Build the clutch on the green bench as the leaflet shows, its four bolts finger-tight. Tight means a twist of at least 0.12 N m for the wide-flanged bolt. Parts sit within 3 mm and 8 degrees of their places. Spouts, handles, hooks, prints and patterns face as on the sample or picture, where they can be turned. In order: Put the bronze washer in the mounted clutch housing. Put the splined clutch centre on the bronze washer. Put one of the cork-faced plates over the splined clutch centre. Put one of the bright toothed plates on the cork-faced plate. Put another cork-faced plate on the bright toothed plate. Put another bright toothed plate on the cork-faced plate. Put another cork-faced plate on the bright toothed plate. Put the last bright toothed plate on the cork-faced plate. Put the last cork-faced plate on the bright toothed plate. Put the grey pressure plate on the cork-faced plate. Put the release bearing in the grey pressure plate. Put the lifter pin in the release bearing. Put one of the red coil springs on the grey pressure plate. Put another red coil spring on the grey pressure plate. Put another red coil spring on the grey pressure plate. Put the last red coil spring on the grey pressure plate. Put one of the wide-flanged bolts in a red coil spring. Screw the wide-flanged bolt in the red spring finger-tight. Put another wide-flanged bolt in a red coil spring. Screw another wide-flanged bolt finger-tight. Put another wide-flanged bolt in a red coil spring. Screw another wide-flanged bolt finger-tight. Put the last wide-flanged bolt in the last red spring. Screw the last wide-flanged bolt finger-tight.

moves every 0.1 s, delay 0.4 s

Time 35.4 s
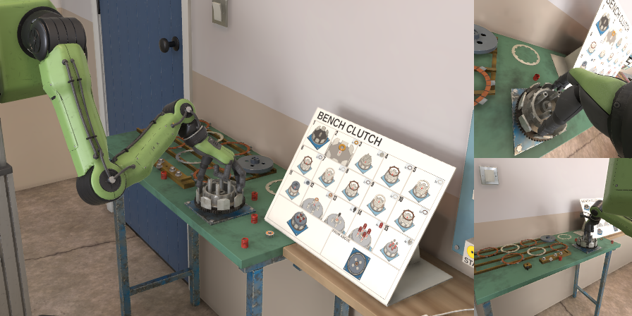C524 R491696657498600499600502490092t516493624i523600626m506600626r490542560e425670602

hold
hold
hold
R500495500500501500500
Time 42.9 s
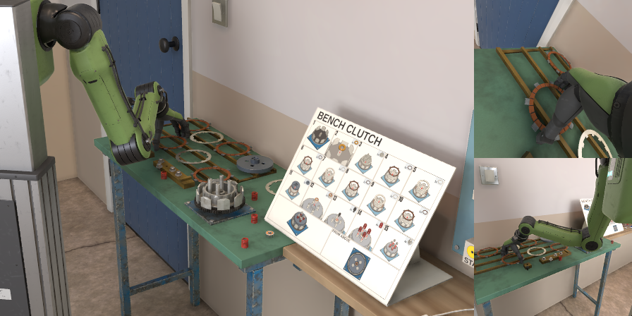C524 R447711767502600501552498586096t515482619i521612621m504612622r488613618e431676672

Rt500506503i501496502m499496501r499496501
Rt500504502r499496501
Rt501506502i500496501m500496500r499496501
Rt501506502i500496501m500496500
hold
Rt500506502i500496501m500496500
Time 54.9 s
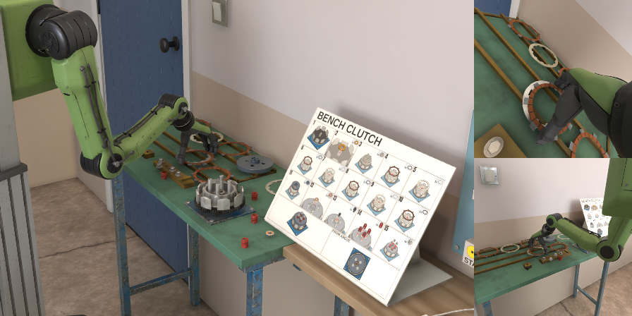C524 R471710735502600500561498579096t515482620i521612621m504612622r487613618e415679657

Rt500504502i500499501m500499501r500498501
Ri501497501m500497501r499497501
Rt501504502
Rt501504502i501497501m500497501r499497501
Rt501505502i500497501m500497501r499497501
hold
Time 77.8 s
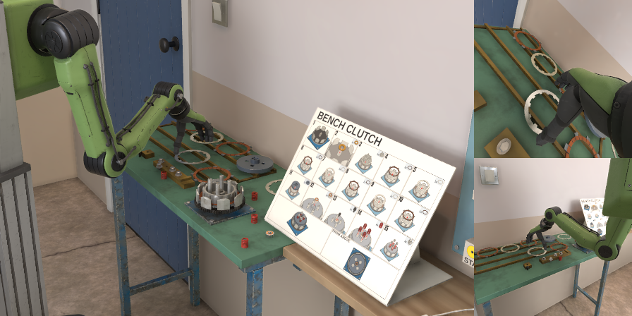C524 R467702737502600500560499580096t515481619i521612621m504613621r487613618e417679658

hold
hold
hold
R499500501
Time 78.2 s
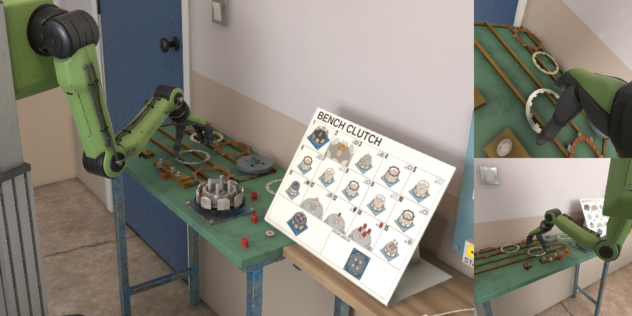C524 R467703737502600500560499580096t515481620i521611621m504612622r487613618e416679658

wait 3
R501504500
R501509500
R500513500500499500500
R500515500
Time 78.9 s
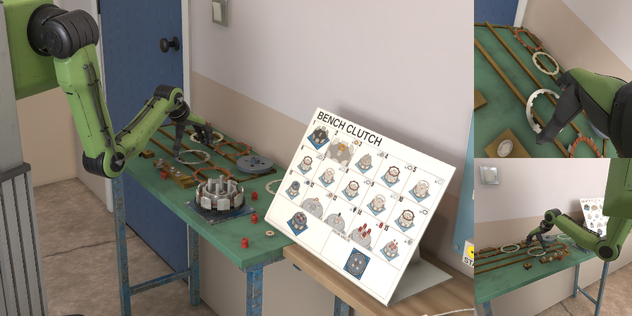C524 R467703737502600500560499580096t515482620i521612621m504612622r487613618e416679658

R500513500
R500509500
R500505500
R500502500500500500500
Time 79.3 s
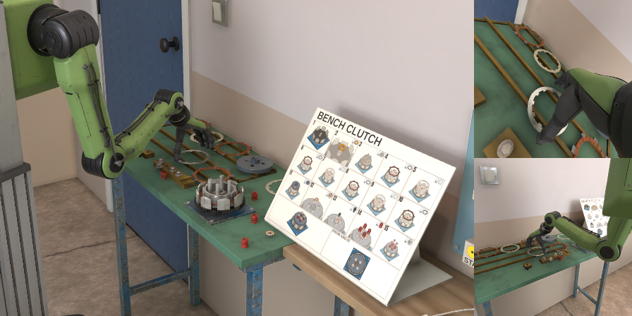C524 R467707737502600500559498581096t515481620i521612621m504612622r487613618e416679657

hold
hold
Rt500504502i501497501m500497501r499497501
hold
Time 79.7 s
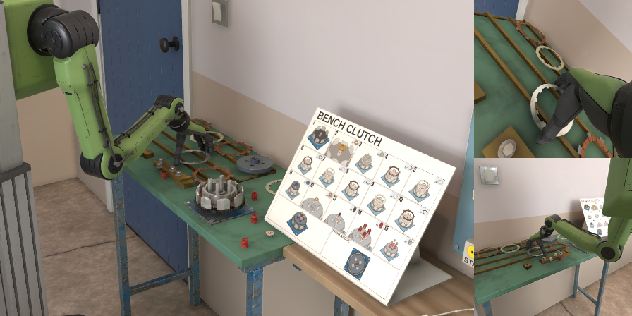C524 R467711737502600500559498581096t515481620i521612621m504612622r487613618e415679656

Rt501504502
Rt501504502i500497501m500497501r500497501
Rt501505502
Rt500505502i500497501m500497501r500497501
Rt501505502r500497501
hold
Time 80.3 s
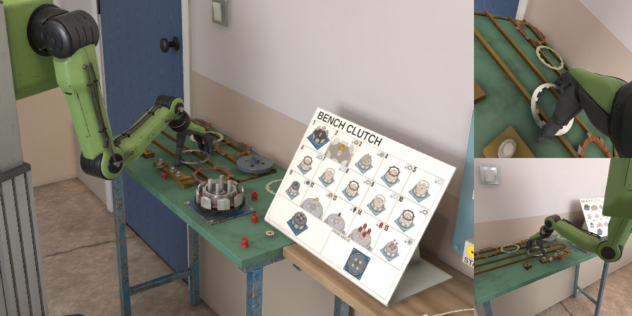C524 R467711737502600500559498581096t515485621i522609622m504610623r487610619e415679656

Rr500497501
Rt500505501
Rt500504501r500497501
hold
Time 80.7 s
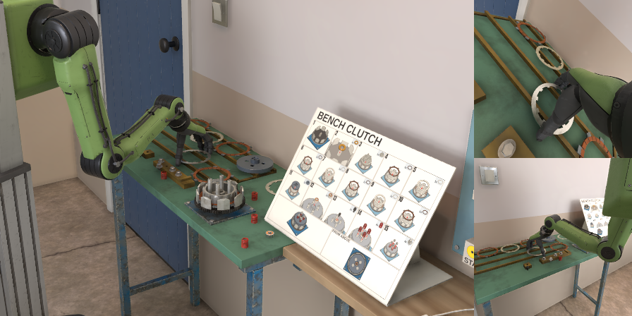C524 R467711737502600500559498581096t516486623i522608622m504608624r487606620e415679656

R500500500
R500497500
R500493500
R500486500
R500480500
R499470501499500500500
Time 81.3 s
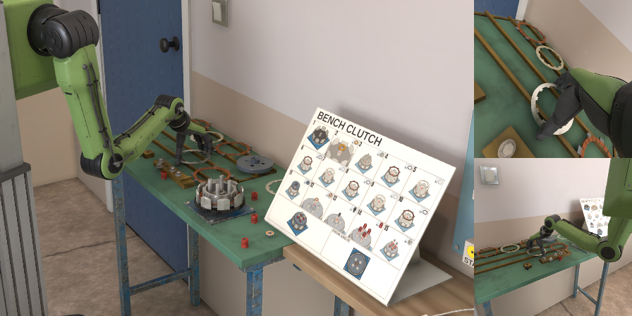C524 R467711737502600500559498581096t517487623i522608622m504608624r486604621e415679657

R498462501499499500500
R493460502499497500500
R488466503499495500500
R487479503499494500500
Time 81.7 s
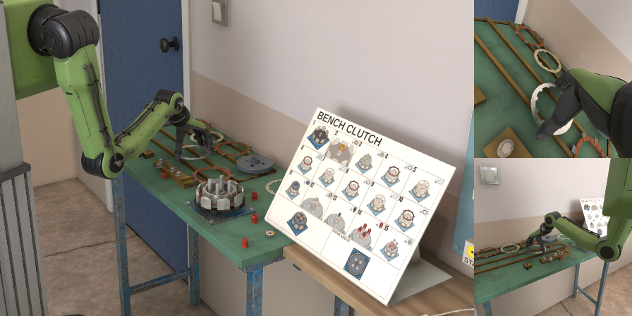C524 R467706737502600500559498581096t517487623i522607622m504608624r486604621e416679657

R491492502499496500500
hold
hold
R500496500
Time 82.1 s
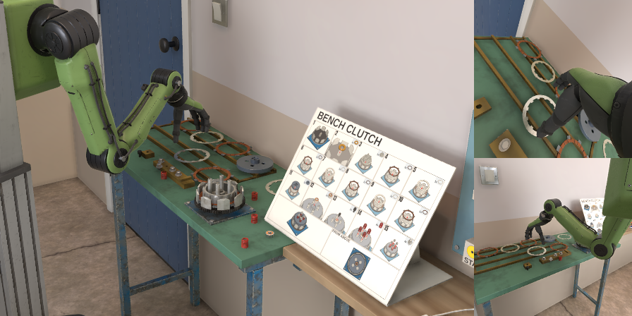C524 R464690738503600499556499583096t517490624i522606623m504606624r487603621e418678664

R500492500501501500500
R500491500
R500492500502502500500
R500495500
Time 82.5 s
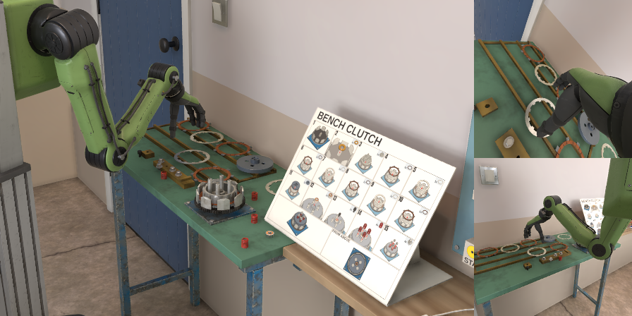C524 R462688738503600498553500585096t517491624i522606623m504606624r487603621e417677665

hold
hold
Rt498495498i499503499m500503499r501507499
Rt498487494i499511494m500512494r501514494
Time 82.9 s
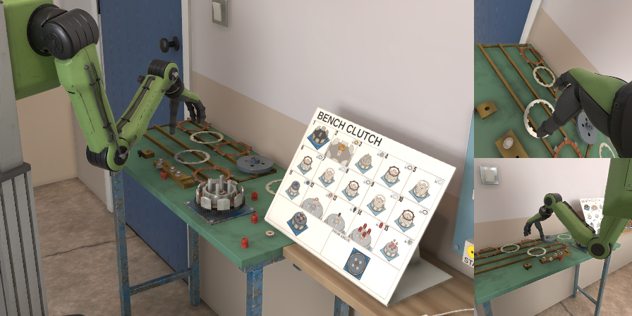C524 R462685738503600500554498584096t517491624i522606623m504606624r487603621e417677666

Rt500482491i500516490m500515491r501522487
Rt501481487i500517488m500516488r500521485
Rt499486489
Rt499493493i500508494m500508494
Rt499497496m500505496
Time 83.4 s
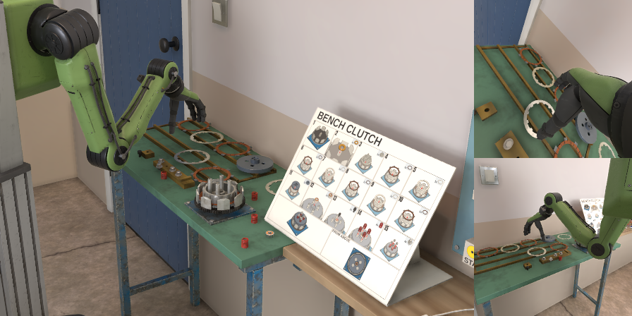C524 R462685738502600501555498584096t515485622i521610621m504611622r487610620e417677666

Rt500498498
Ri500501499
Rt500503503i500495504m500496504r500495504
R501504500t500511509i500487510m500488510r500487510
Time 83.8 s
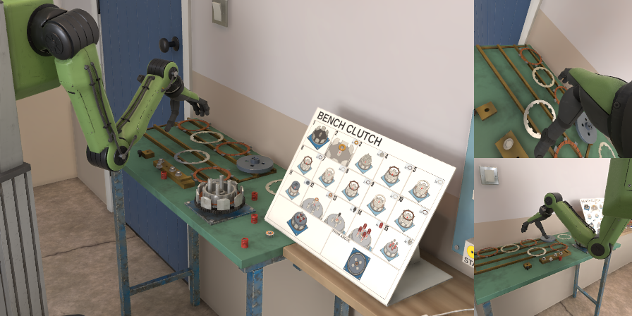C524 R462685738502600501555498584096t515465608i521627609m504627611r487631605e417677666

R502510499500501500500t500512509i500488510m500488510r500487510
R504521499500502500500t500510507i500488509m500488509r500488509
R507529498500503500500t500506504i500494504m500495504r500495503
R508533498t500504502i500495502m500495502r500496503
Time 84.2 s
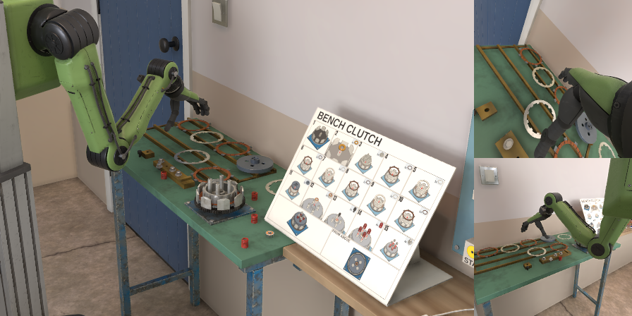C524 R462685738502600501555498584096t515466608i521627610m504628611r487628607e417677666

R507532498500502500500t500503502m500498501r500498501
R505525498500502500500t500501501i500497501m500497501
R504515499t500508503i500491504m500494502
R502506500t500498499i500501500m501500500
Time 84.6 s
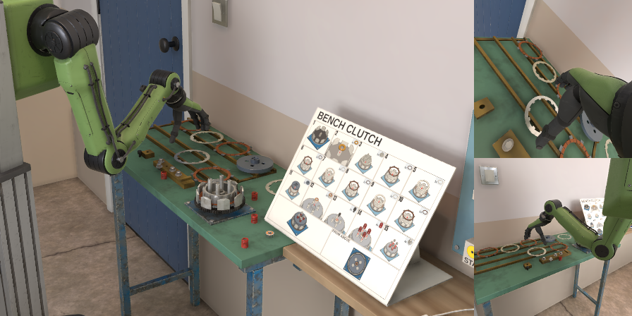C524 R465694738502600500557498582096t515478618i521613620m504615621r487615617e417678662

R500502500t500499500m500502500
Rt500498499
hold
R500500500
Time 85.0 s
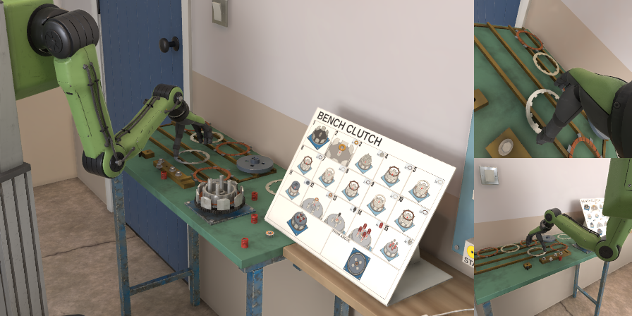C524 R467703737502600500559499581096t515484620i521607623m504610623r487613618e416679658

R500504500
R501509500
R501513500
R500514500
R500512500
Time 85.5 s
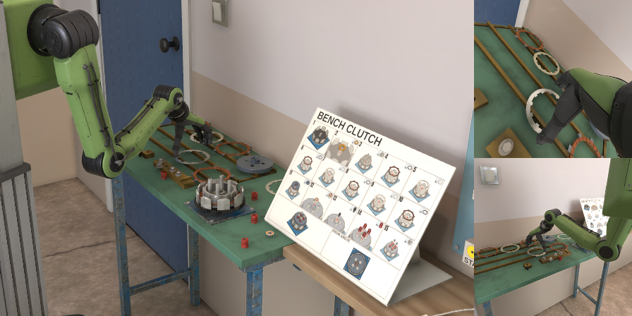C524 R466704737502600500559498581096t515482619i521612621m504613622r487613618e416679658

R500509500
R500505500
hold
hold
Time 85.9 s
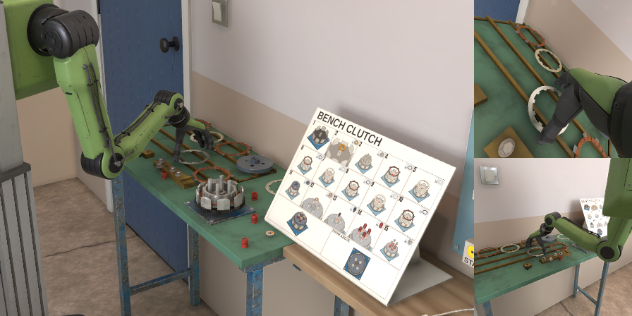C524 R467708737502600500559499581096t515482619i521612621m504613622r487613618e415679657

hold
Rt500504502i501497501m500497501r499497501
hold
Rt501504502
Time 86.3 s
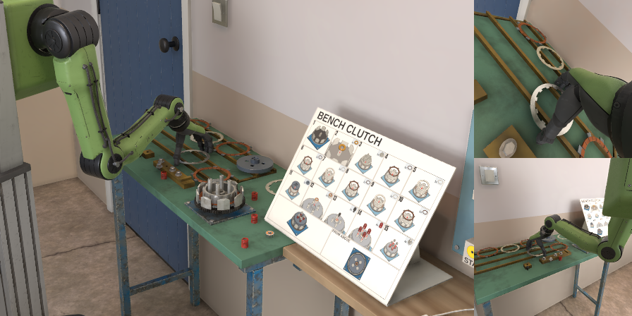C524 R467711737502600500559498581096t515482619i521612621m504613622r487613618e415679656

Rt501504502i500497501m500497501r500497501
Rt501504502
Rt501504502i500497501m500497501r500497501
Rt501505502r500497501
Rm500497501
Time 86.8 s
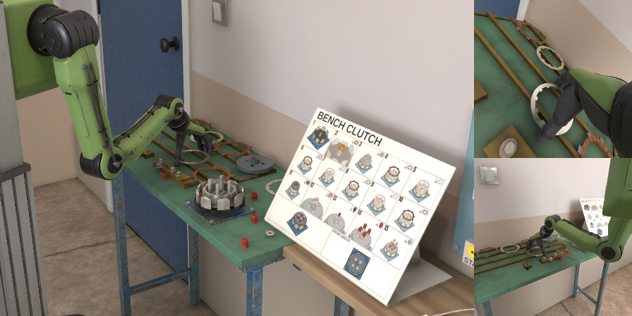C524 R467711737502600500559498581096t515486621i522609622m504610623r486610619e415679656

Rr500497501
Rt500505501
Rt499504501r500497501
Rm500499500
hold
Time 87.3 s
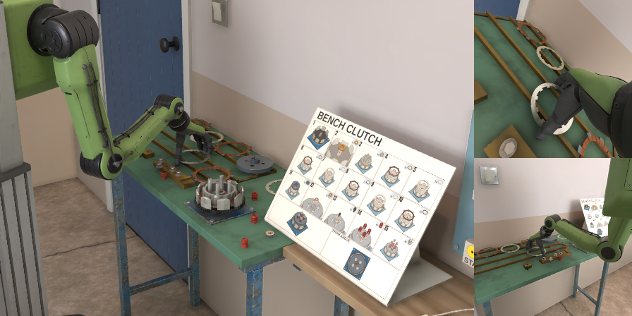C524 R467711737502600500559499581096t517487623i522608622m504608624r487606621e415679656

hold
R500497500
R500493500
R500486501
R500480501
R499469501499499500500
R497460501
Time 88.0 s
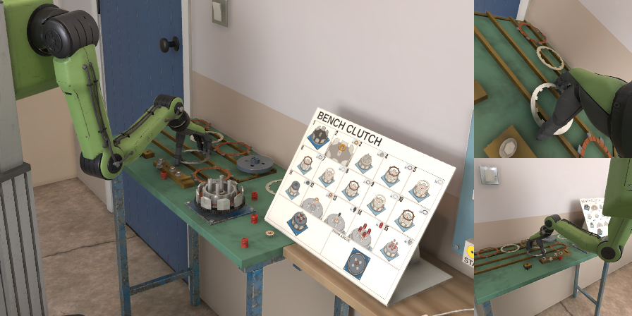C524 R467710737502600500559499581096t516487623i522607622m504608624r486604621e415679657

R491459503499496500500
R485467506499493500500
R485480506499493500500
R491493504499496500500
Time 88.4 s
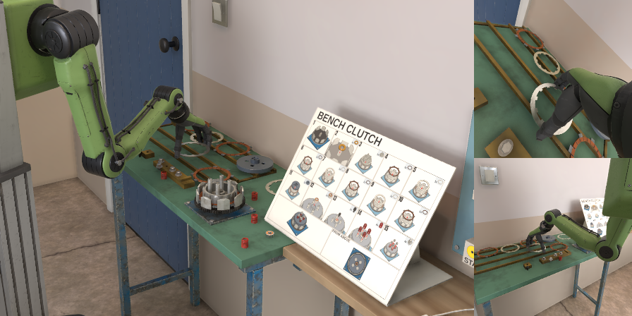C524 R467702738502600500558499581096t516488623i522607622m504607624r486604621e416679659

hold
hold
R501498499t499496499i500500501m500501501r501505500
R501498498500502501500t499486494i499509496m500509496r501513495
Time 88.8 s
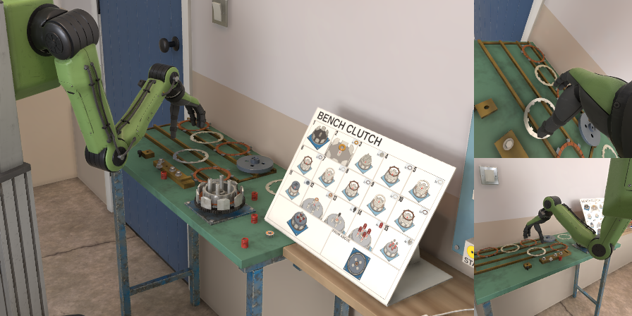C524 R462688739503600499552500585096t516491624i522606623m504607624r487603621e416677666

R503510495500504502500t500482491i499518490m500513492r501516491
R505524493499506503500t501484490i499516490m500512491
R506533492499507503500t499491494m500510493r500509494
R506532492499507503500t500496497r500507496
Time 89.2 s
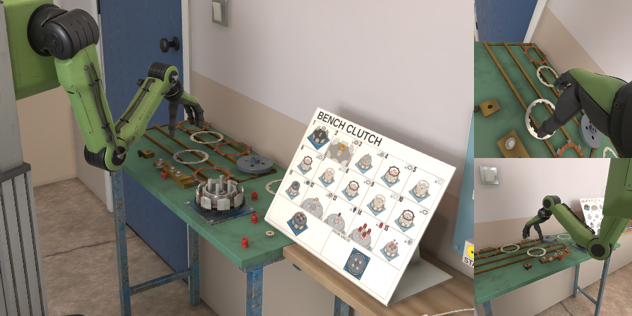C524 R461688739503600498551500586096t516490624i522606623m504607624r487604622e416677666

R504525494500506502500
R502515496500504502500t500499498r500502498
R501507498
hold
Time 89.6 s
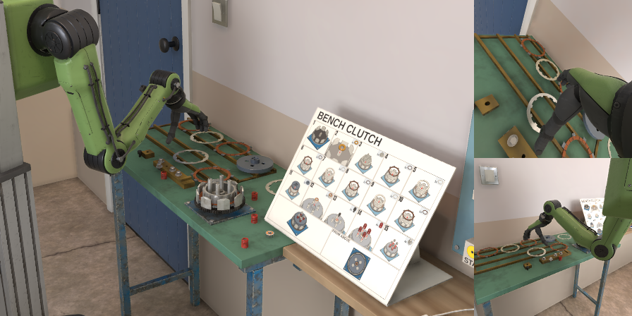C524 R463696737499600497557503582096t515470614i521623613m504622615r488621613e416678662

hold
hold
Rt485506504
Rt487516509
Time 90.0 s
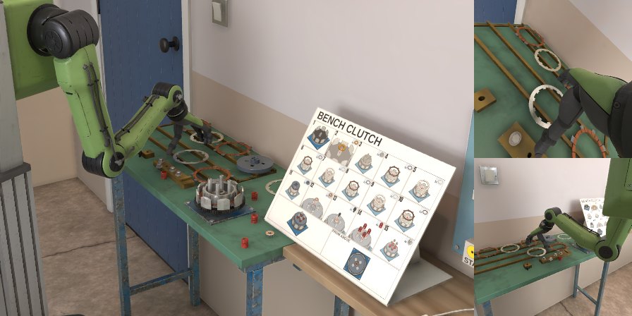C524 R464703735496600497562505578096t515469611i521624612m504625614r488625609e416679658

Rt487526510
Rt494521506
Rt497514503
hold
hold
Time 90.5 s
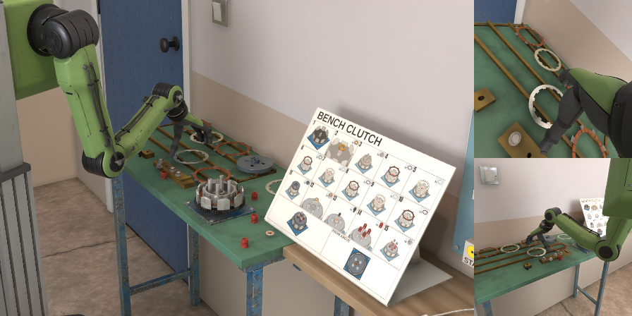C524 R464703735496600497562505578096t504477617i521624612m504625614r488625609e416679658

hold
hold
Rt513497502
Rt514497502
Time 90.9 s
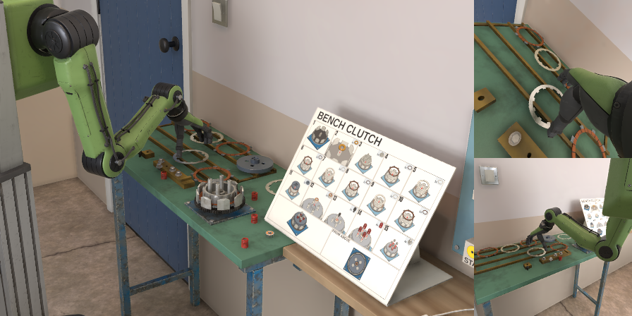C524 R464703735496600497562505578096t498498623i521624612m504625614r488625609e416679658

Rt514497501
hold
hold
hold
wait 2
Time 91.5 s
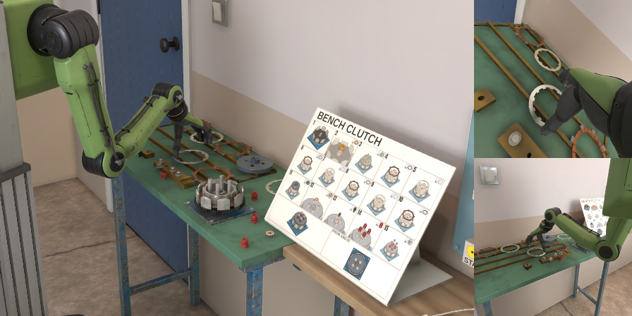C524 R464703735496600497562505578096t512496625i521624612m504625614r488625609e416679658

hold
R500504500t501497500
R499510500500501501500
R499514500500502502500
R500515500500502502500t498499500
R500514500
R500510500
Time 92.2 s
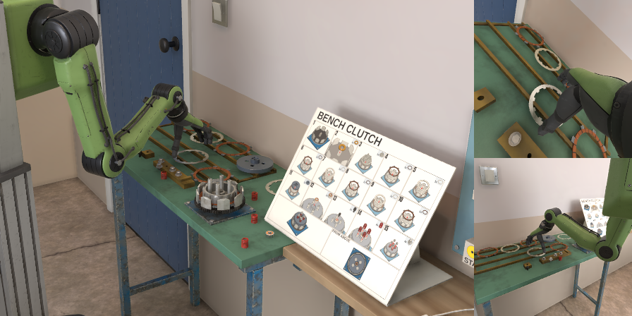C524 R464705735496600497562505578096t516493625i521624612m504625614r488625609e416679658

R500505500t500499500
hold
Rt500499500
hold
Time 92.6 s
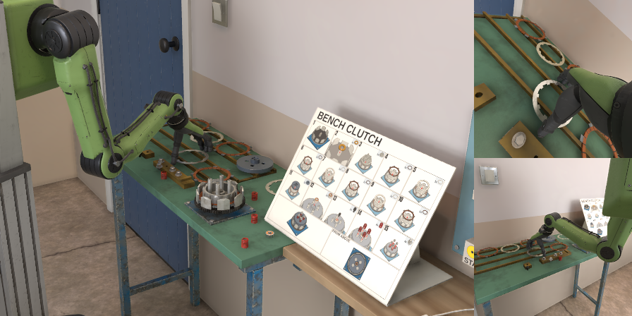C524 R464711735493600497564507577096t515492624i521624612m504625614r488625609e415679657

Ri502499501m500499501r498499501
Rt497500499r498497502
Rt497504501i502497502m500497501
Rt497503500m500497501r499497502
Rt501502500i500497501m500497501r500497502
Rt501501500i500497501m500497501r500497502
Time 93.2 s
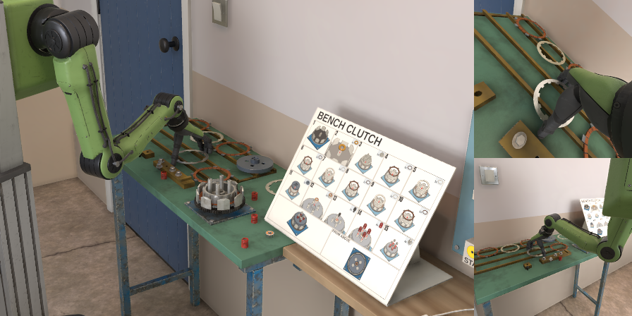C524 R464711735494600497564507577096t514490624i522624613m504624614r486625610e415679657

Ri500497501m500497501r500497501
Rt501500500i500497501m500497501r500497501
Ri500497501r500497501
Rt499499500i500497501m500498501r500497501
